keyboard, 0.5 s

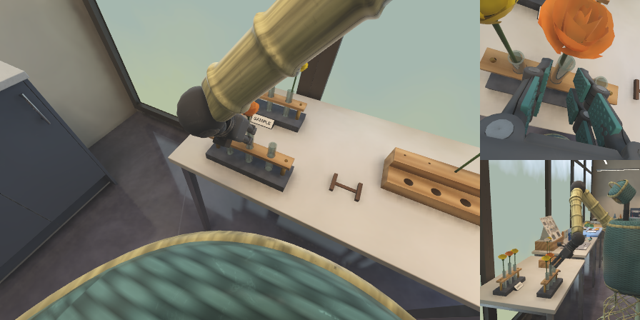R 9 412 421, 33 76 56, 88 -3 -48, 31. Camera 601, 0 79 62, 100 0 0

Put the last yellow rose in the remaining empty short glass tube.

> a9 r65 s37 k1 j1
